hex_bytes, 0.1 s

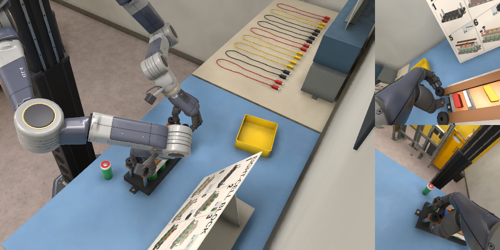R -89 775 536, 0 100 -1, -75 1 66, 30, tips 15 24 125, 24 69 125, 5 69 125, -10 42 58, -22 41 53. L 32 778 720, 0 100 1, -94 0 33, 29, tips 15 -24 124, 24 -69 125, 6 -68 125, -10 -41 59, -22 -40 53. Base. Camera 889, 4 73 68, 100 -5 0

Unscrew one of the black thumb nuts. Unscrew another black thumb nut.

7FB8007F87F07F9ABAACA8008008008008008008008008008017DA81A8028048168027FB7FE8007F9AB5ACD80080080080080080080080080080080080080280D806800800800
